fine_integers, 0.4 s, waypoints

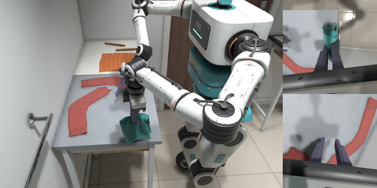R 466 -98 860, 46 5 -88, 88 10 47, 32. L 428 170 947, 2 -21 -98, -10 97 -21, 11. Base. Camera 489 829 1564, -11 -79 -60, -99 14 0
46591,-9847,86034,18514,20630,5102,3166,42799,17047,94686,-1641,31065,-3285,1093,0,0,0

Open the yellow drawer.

46546,-9857,86063,18511,20622,5107,3166,42742,17049,94714,-1684,31061,-3284,569,-5649,0,0
